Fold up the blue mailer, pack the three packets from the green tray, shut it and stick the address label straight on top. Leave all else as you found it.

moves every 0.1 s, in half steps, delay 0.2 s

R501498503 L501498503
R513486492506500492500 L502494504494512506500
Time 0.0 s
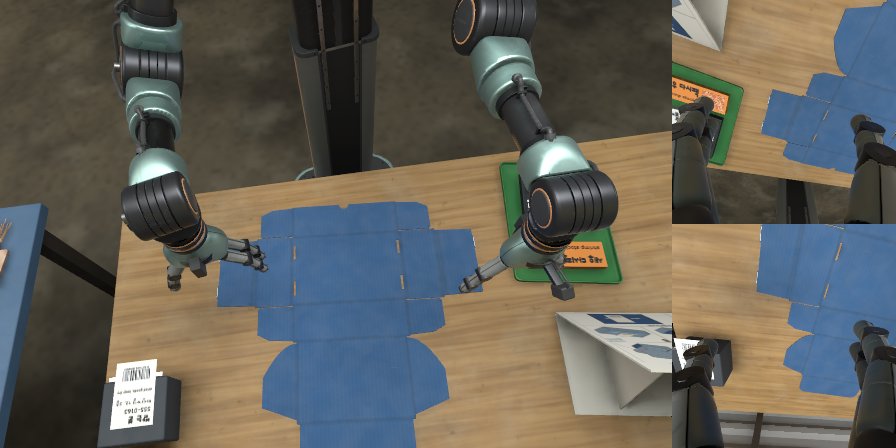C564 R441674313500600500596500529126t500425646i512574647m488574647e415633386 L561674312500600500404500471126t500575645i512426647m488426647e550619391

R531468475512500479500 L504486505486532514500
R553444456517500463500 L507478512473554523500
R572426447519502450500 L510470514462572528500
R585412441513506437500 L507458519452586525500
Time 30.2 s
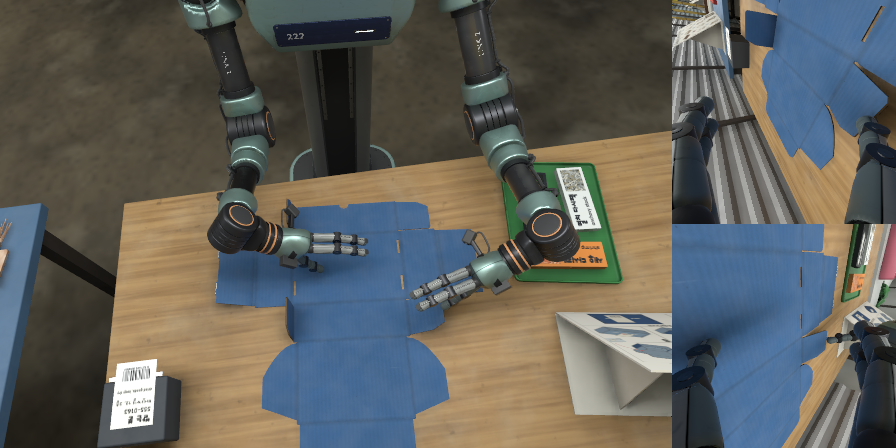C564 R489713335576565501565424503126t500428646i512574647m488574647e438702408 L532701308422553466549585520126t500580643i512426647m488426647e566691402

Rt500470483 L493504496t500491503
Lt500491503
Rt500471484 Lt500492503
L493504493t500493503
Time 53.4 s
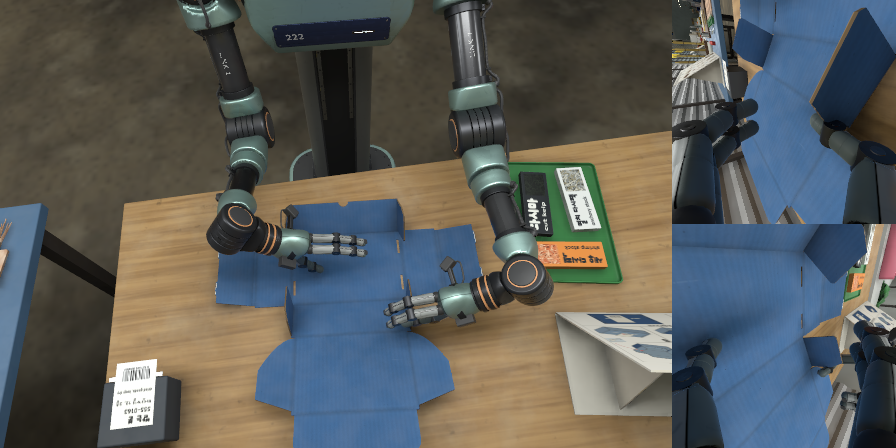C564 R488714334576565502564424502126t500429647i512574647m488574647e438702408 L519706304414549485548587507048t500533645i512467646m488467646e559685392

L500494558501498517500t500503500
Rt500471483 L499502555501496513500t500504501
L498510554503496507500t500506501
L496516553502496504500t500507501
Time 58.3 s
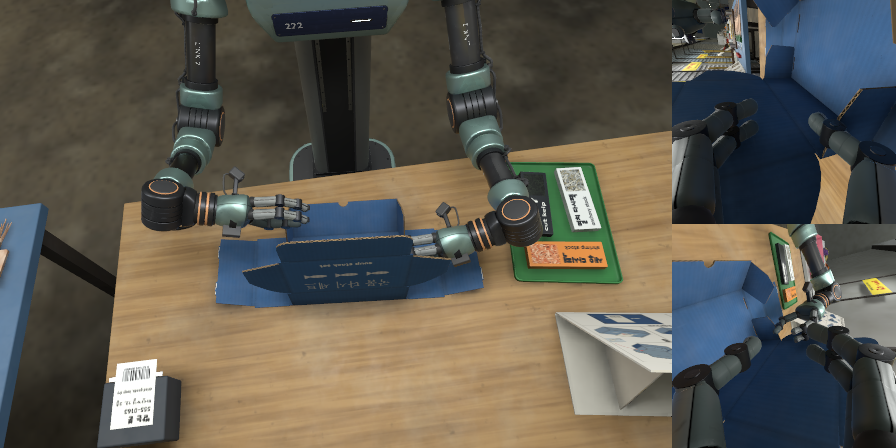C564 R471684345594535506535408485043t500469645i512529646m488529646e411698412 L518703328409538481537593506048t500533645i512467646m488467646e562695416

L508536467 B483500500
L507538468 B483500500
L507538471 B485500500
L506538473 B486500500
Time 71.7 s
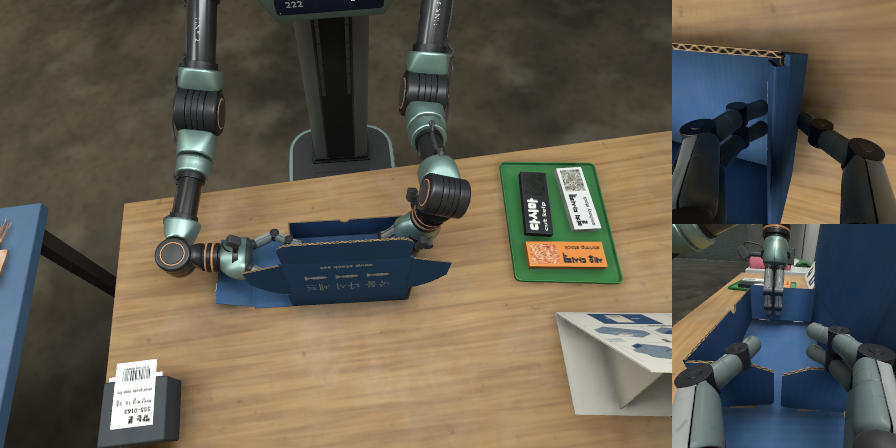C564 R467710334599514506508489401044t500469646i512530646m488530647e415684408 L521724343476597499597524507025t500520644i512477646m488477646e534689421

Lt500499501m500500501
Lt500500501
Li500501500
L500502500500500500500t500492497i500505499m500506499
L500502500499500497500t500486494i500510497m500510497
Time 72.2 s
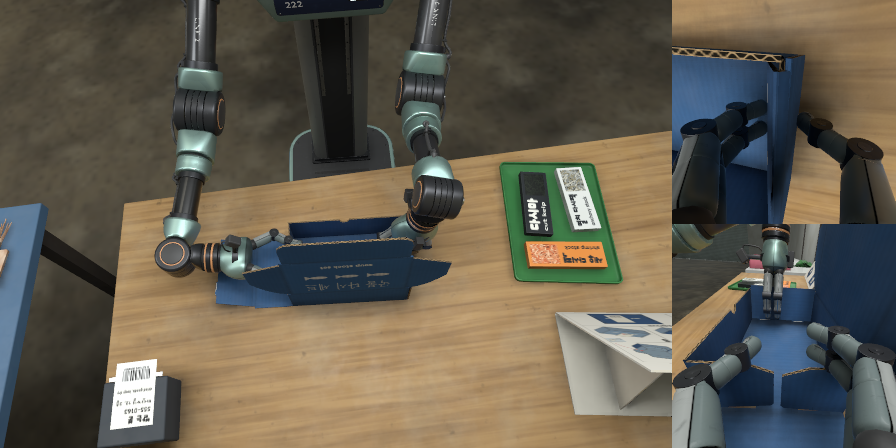C564 R467710334599514506508489401043t500469645i512530646m488530647e415684408 L521725344479598499598521506027t500521645i512477646m488476647e533689421

L502502501t500486494i500510497m500510497
L502500501t500485494i500511497m500511497
L503498499
L503498499t500485494i500511497m500511496
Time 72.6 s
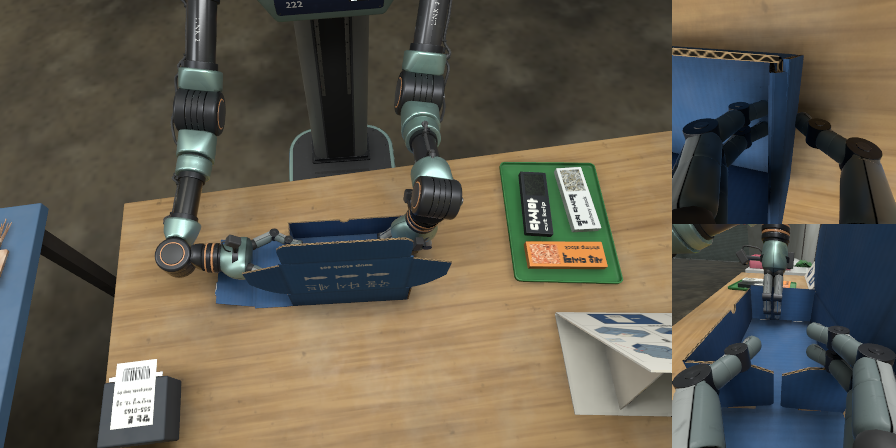C564 R467710334599514506508489401043t500469645i512530646m488530647e415684408 L522725344481598499598519507019t500517643i512480645m488480646e533689421

L503498499t500485494i500511497m500511496
Rm500499500 L503498499t500485494i500512496m500512496
L503500499501500496500t500484494i500513496m500513496
L503506499502500487500t500484493i500514495m500514495
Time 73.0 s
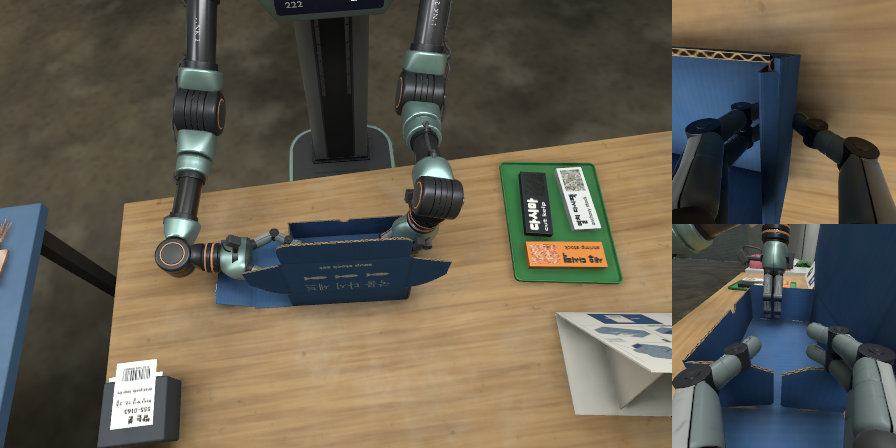C564 R467710334599514506508489401043t500469645i512530646m488530647e415684408 L522725344481598499598519506015t500514643i512482645m488482645e533689421

L500510500501500484500t500484493i500514495m500514495
Rt500500501 L499514502502500487500t500484492i500515495m500515495
L499520502500500493500t500483492
L497522501
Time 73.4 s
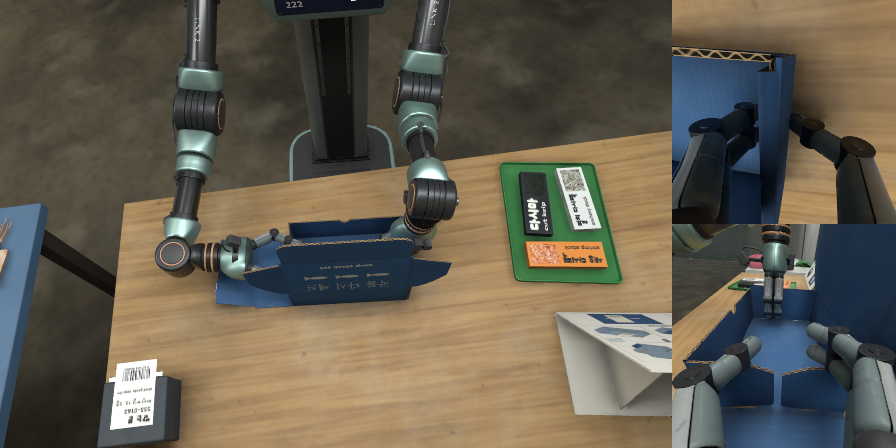C564 R467710334599514506508489401044t500469645i512530646m488530647e415684408 L523726343489599500599511507008t500511642i512486644m488486645e530688421

L496522502t500483492i500511496m500512495
Rt500499499m500497499 Li500513495m500513495
hold
hold
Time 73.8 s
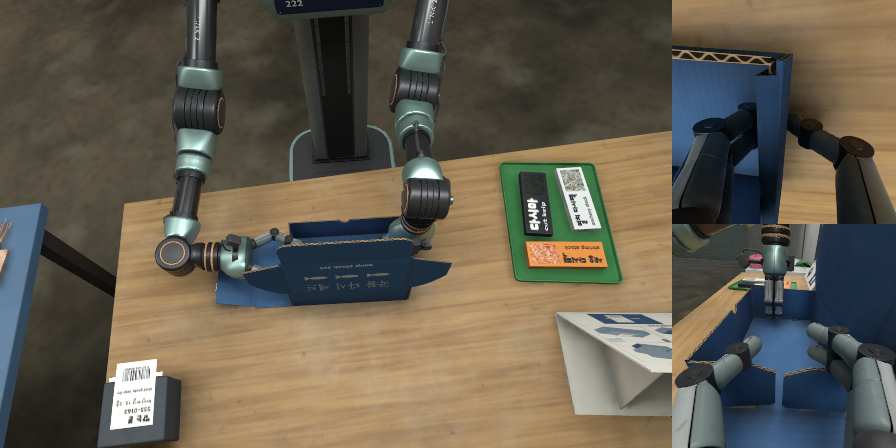C564 R467710334599514506507489401044t500470646i512530646m488531647e415683407 L523727343491600499599509507003t500509641i512488644m488488644e530688421

Rm500497500
R499506502t500501500i500499500
R497486505489498502500t500504500i500495500m500495500
R492458512471494504500
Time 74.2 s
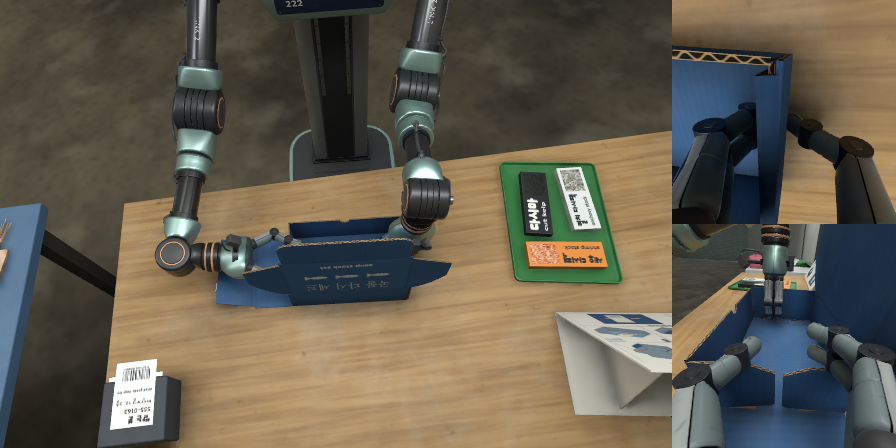C564 R467710334599514506508489401043t500469645i512529646m488530646e415683407 L523727343491600499599509507003t500509641i512489644m488488644e530688421

R516436508445488507500t500504500i500495500m500495500
R552434498423484511500t500501500i500499500m500499500
R588442487409482514500t500511497i500492498m500492498
R607452480403480515500t500501500i500499500m500500501
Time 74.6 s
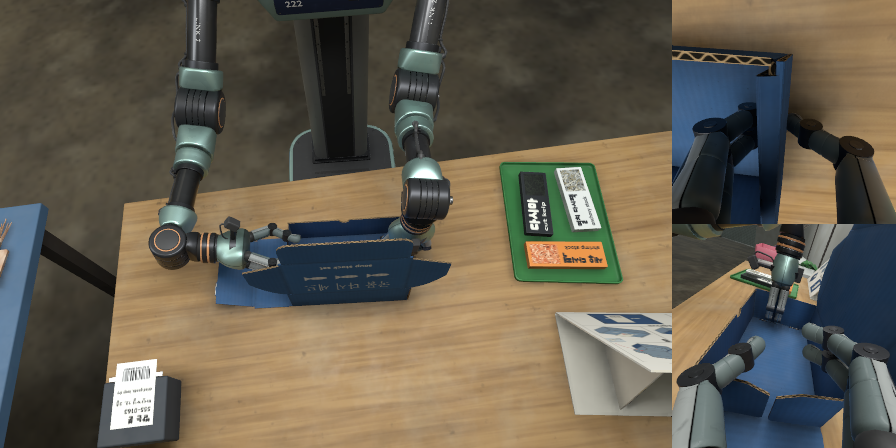C564 R471700335597522507516455412034t500474645i512524646m488525646e416687411 L523727343491600499599509507003t500509641i512489644m488488644e530688421

R618468475411476515500t500508498i500494499m500494499
R616488474425476515500t500497502i500502501m500501501
R618502471431476517500
R618508471434476516500
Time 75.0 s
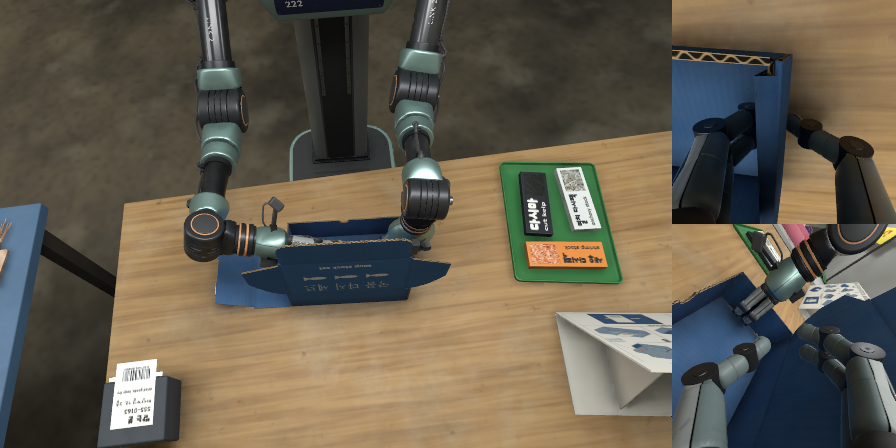C564 R493694331594535504533416457024t500480644i512520646m488521646e432683407 L523727343491600499599509507003t500508641i512488644m488488644e530688421

R611512478448482513500
R607518487463486509500
R590526495479494506500
R568532500
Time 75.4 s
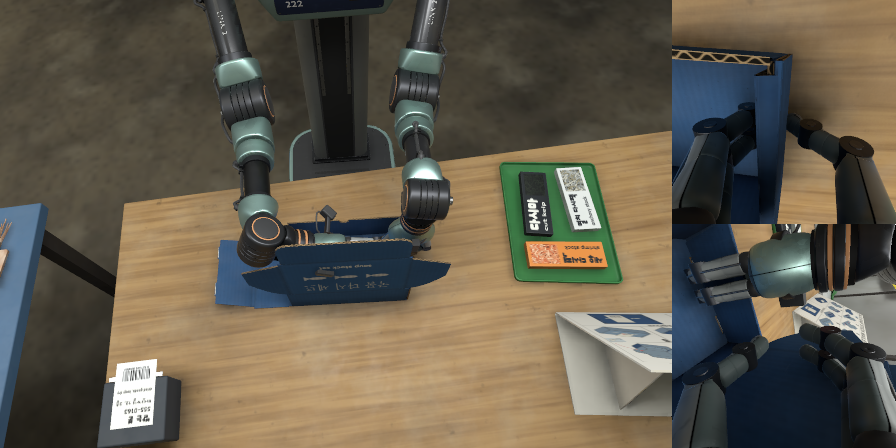C564 R517696326590544502544410497029t500476646i512523646m488523647e447673402 L523727343491600499599509507003t500508641i512488644m488488644e530688421

R538538501
R514540500500500500500
R497538498
R493540500
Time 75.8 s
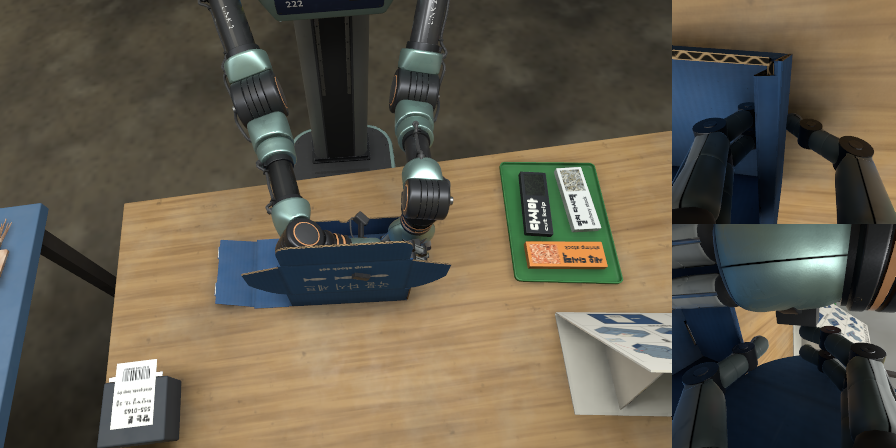C564 R527703327589545502545411501027t500478645i512523646m488523647e451669401 L523727343491600499599509507003t500508641i512488644m488488644e530688421

R491546499t500492502
R491550499t500486504
R493546500t500478506
R494538498t500471509
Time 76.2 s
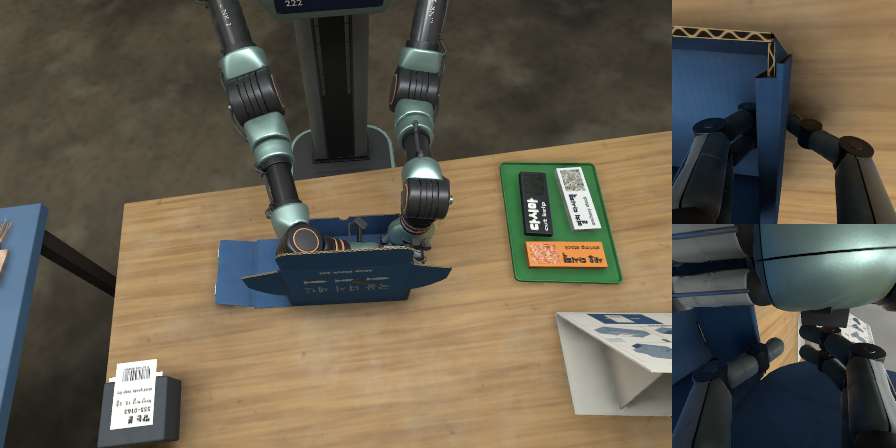C564 R526707326589545502545411501010t500495638i512523646m488523647e450666399 L523727343491600499599509507003t500508641i512488644m488488644e530688421

Rt500464511
Rt500459511
Rt500455511
Rt500451510
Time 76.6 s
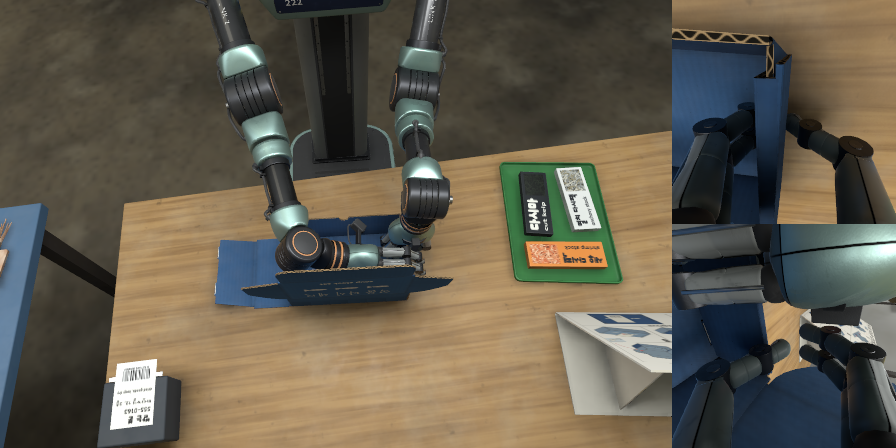C564 R525708326589545501545411502009t500496637i512523646m488523647e450665398 L523727343491600498599509507003t500508641i512488644m488488645e530688420

Rt500447509 Li500515494m500515494
Rt500446508
hold
R494546501t500448506 L496522502
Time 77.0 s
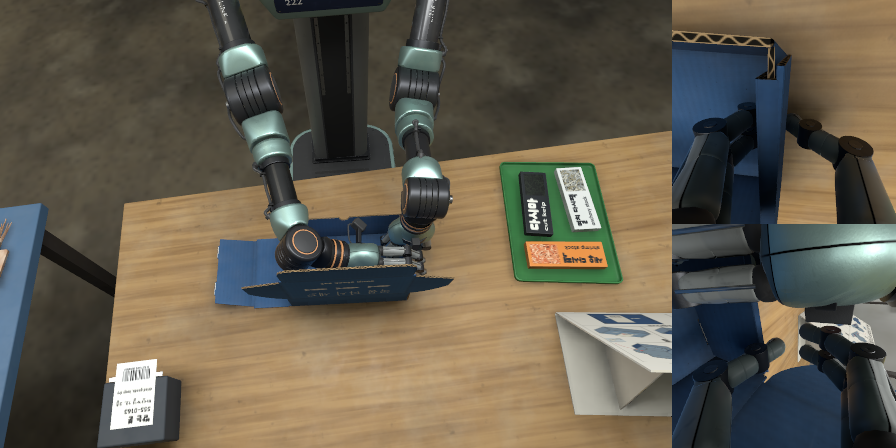C564 R526706326589545501545411502014t500491640i512523646m488523647e450665398 L523727343491600498599509507003t500508641i512488644m488488645e530688420

R492552504 L496528502
R491554506 L496532502
L496532502
hold
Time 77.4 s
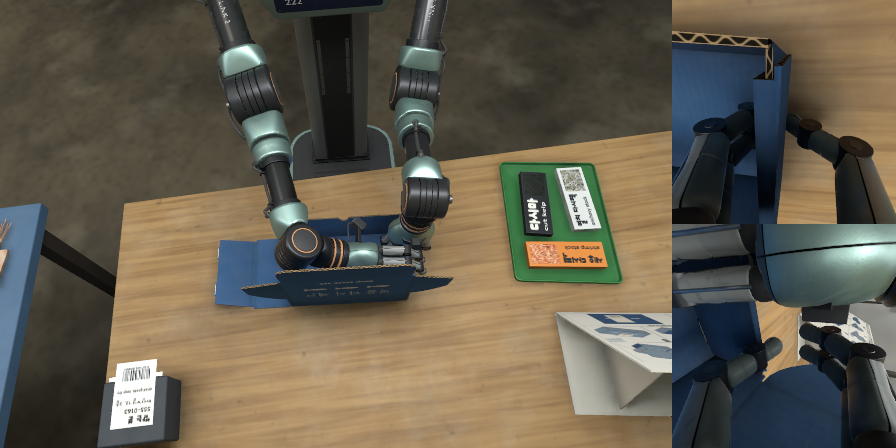C564 R525706326589545500545411502016t500490641i512523646m488523647e450666399 L523728343491600498599509507003t500507640i512487645m488487645e530688420

hold
hold
R494558506 L496536502
R494562506 L496542502
L496544502
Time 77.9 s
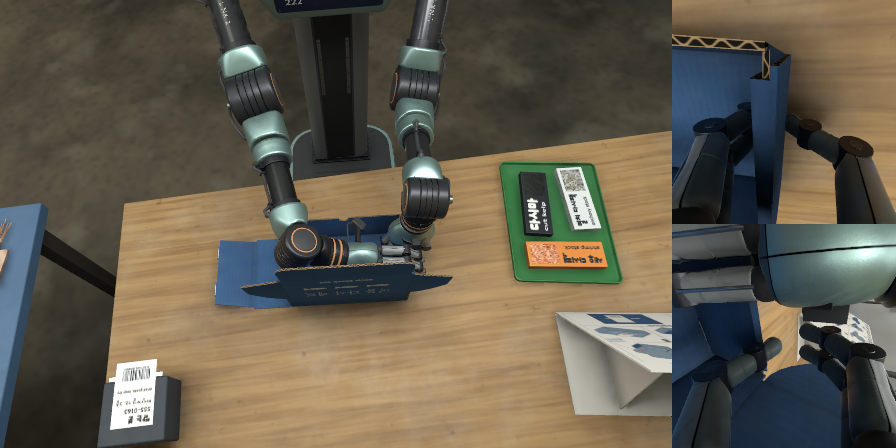C564 R525706326589545500545411503016t500490641i512523646m488523647e450666399 L523728343491600498599509507002t500507640i512487645m488487645e530688420

R494562506
hold
hold
hold
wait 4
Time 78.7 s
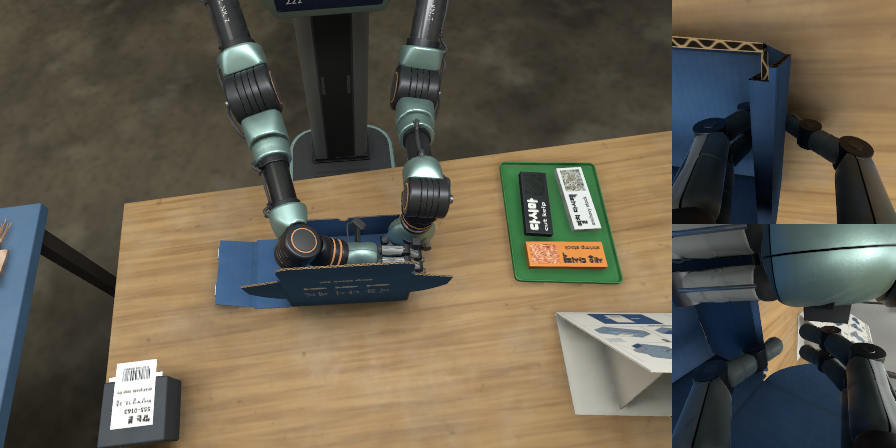C564 R525707326589545500545411503015t500490641i512523646m488523647e449665398 L523728343491600497599510507002t500507640i512487644m488487645e531688420

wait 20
L496528502
L496516502
L496506502
L498500503
L499500502
R493558507 L499500502
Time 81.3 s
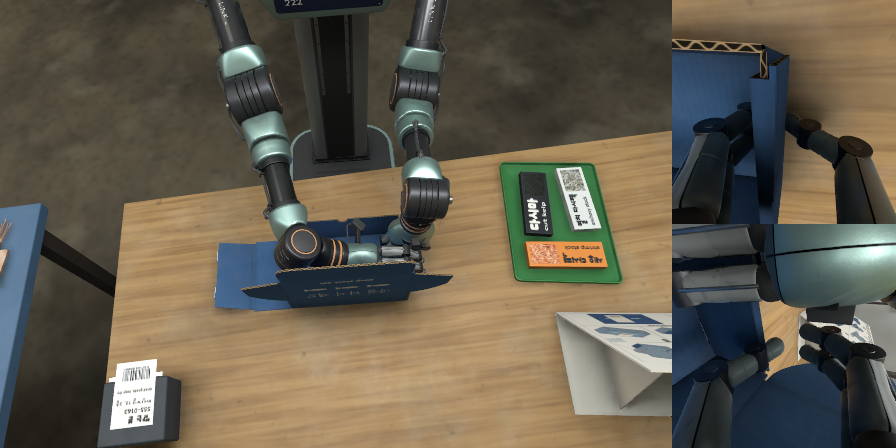C564 R525707326589545501545411502013t500492640i512523646m488523647e450666399 L523727343491600499599509507003t500507641i512487645m488487646e530688420

Lt500483491i500518492m500517492
L499502502
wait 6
L502504494500500500500
hold
hold
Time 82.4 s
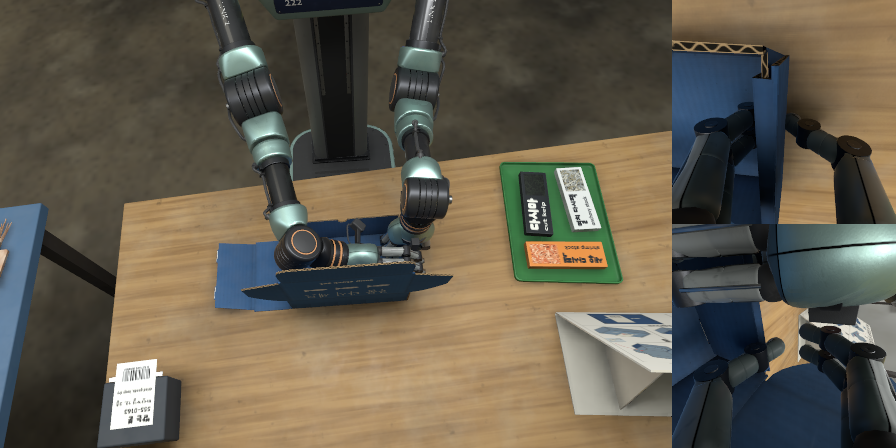C564 R525707326589545501545411502013t500492640i512523646m488523647e450666399 L523727343491600499599509507003t500507641i512487646m488487646e530688420

hold
L502506494
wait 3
R493556507 Li500517492m500516493
R496540507 Lt500492496i500508497m500508497
R499522509 Lt500501500i500500501m500499500
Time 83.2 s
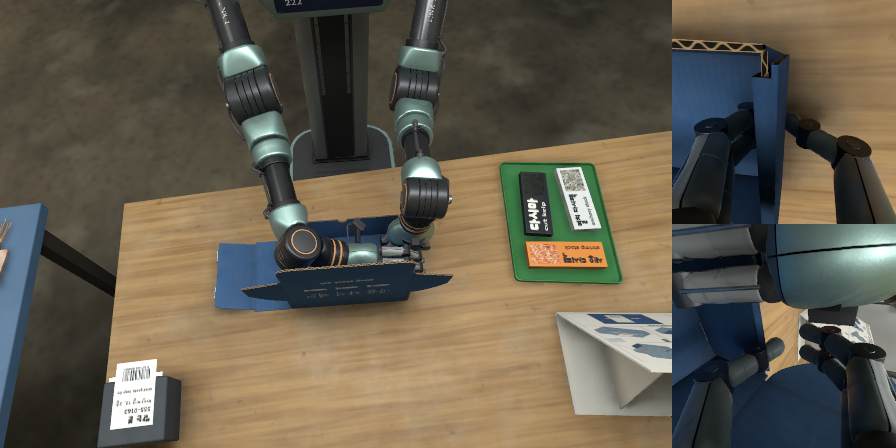C564 R525707326589545501545411503014t500492640i512523646m488523647e450666399 L523727343491600498599509507003t500507641i512487646m488487646e530688420

R502504508 L502504494t500502500i500499500m500499500
R503494507 Lt500503501i500498500m500498500
R502488508 Lt500504500i500497499m500497499
R500484507t500467499 Lt500511502i500491500m500491500
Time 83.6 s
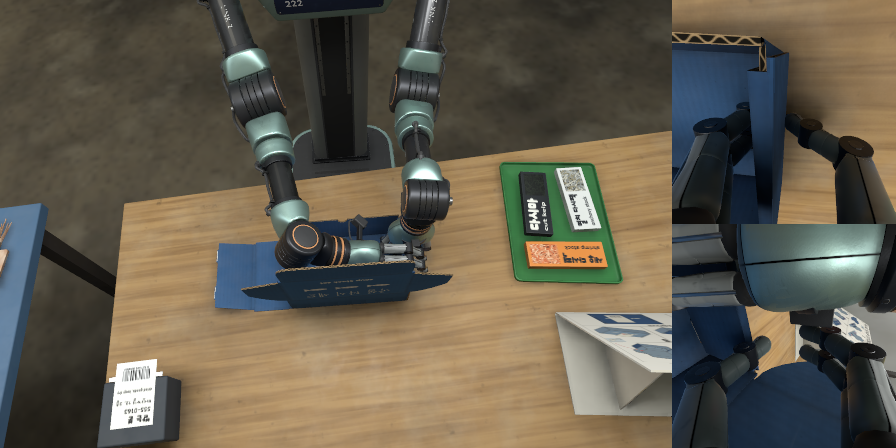C564 R526703326589545501545411502033t500473647i512523646m488523647e451669401 L523727342491600499599509507007t500509642i512485646m488485646e530688420

R496492507t500475499 L498496506t500513502i500488500m500489500
R493502507t500485499 L495492511t500512503i500488501
Rt500493499 L493492510t500508502i500494500m500496500
Rt500498500 Li500499500
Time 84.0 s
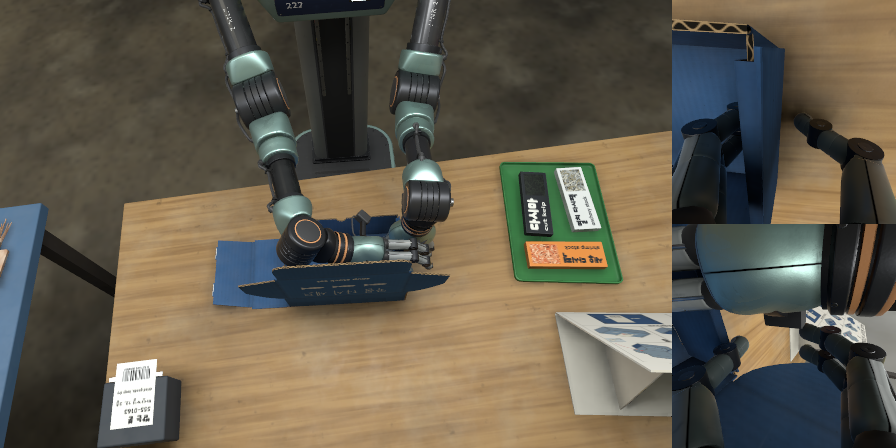C564 R527699326589545501545411501050t500455648i512523646m488523647e452670402 L523727343491600499599509507030t500522644i512474646m488475646e529688421

Rt500502500 Li500502500
Rt500505500 Lt500502500
Rt500507499
Rt500509499 L501500503
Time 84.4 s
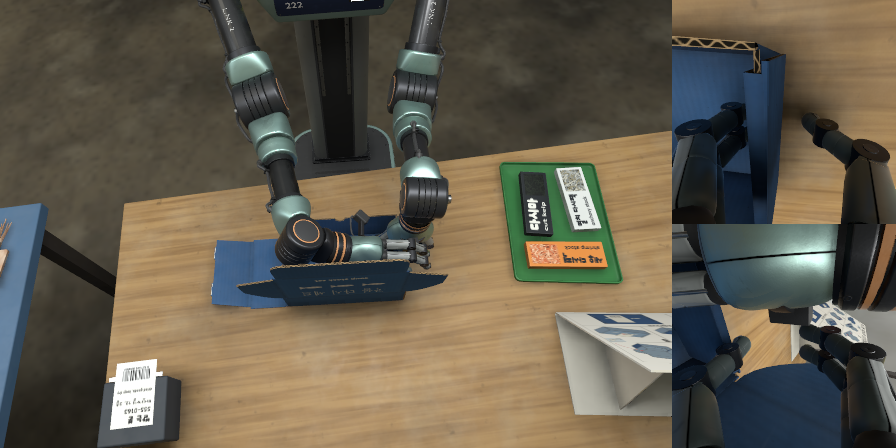C564 R527700327589545501545411501045t500460647i512523646m488523647e451671402 L523726343491600499599509507035t500526645i512473646m488474646e529688421

Rt500510499 L502500504
Rt500510499
Rt500508499
L501498503
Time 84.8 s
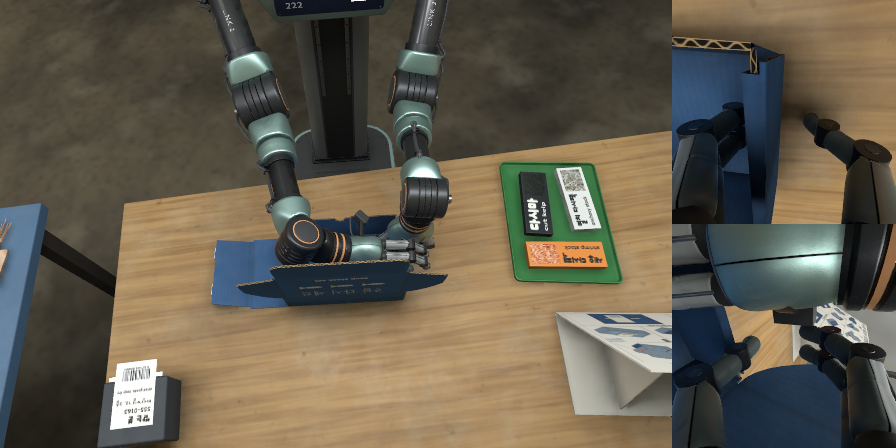C564 R526700327589545502545411500034t500471646i512523646m488523647e451671403 L523726344491600499599509507036t500527645i512474646m488474646e529689422

hold
hold
R493470503500502500500t500492500i500509500m500509500 L494490501495502504500t500504500i500496500m500496500
R481444504t500490500i500510500m500510500 L491478499490502508500
R450440514497502501500i500509500m500509500 L493458500484502513500
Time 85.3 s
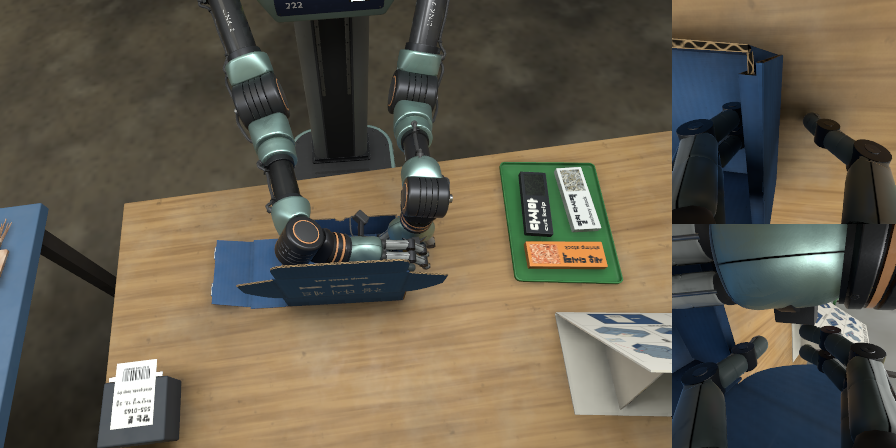C564 R526700327589545502545411500030t500475646i512523646m488523647e451672403 L523726344491600499599509507036t500528645i512474646m488474646e529689422

R418454525 L498440503479502520500
R394468533 L503428502477504535500
R385474532 L508430498477504545500
R391488523501500498500 L515454496488502554500
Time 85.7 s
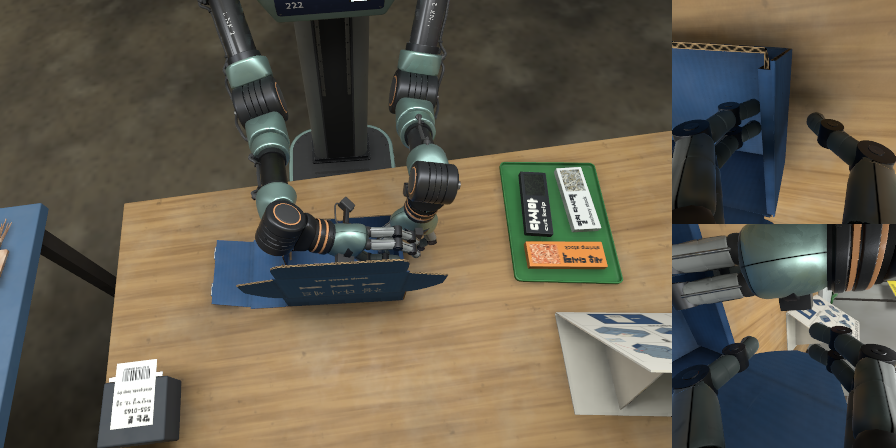C564 R515689329589546500546411500049t500466646i512533647m488533647e446680407 L522717343480597487598521503044t500531645i512470646m488470646e533692424

R405498513 L519484493499502559500
R411504508501500498500 L521502490505504564500
R404506503501502498500 L522506488508504570500
R394510504 L522508488508502578500
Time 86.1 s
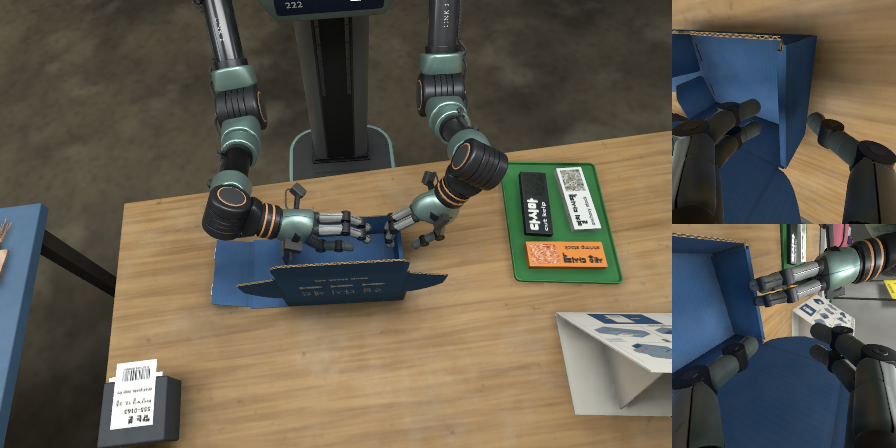C564 R493687333589545499545411500050t500466646i512533647m488533647e432686409 L524709342445581481583556499044t500531645i512470646m488470646e553693426

R381512502498502499500 L523508487508502578500
R369512502498504499500 L521508487508502570500
R365516501 L514504490506500552500
R362518502501504498500 L507504497503498528500
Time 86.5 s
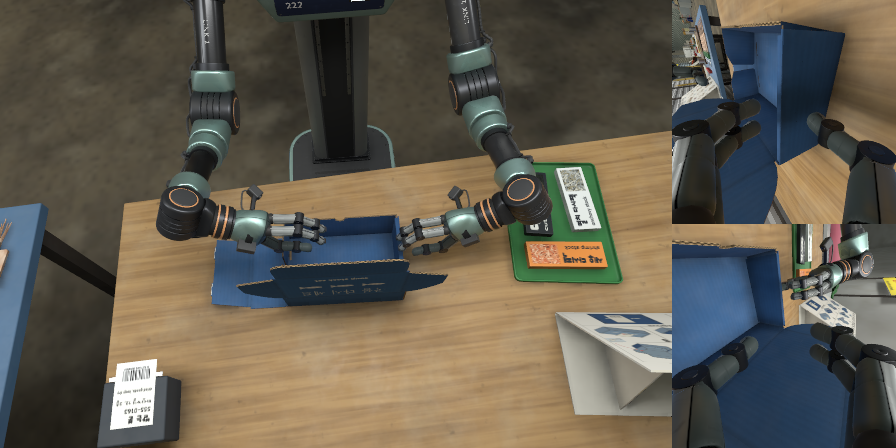C564 R471689333589545497545411499050t500466646i512533647m488533647e415687411 L528710339411544487544590502044t500531645i512470646m488470646e565688424

R369524502502504501500
R381536502501506506500
R392548503501506510500
R401554501499508512500
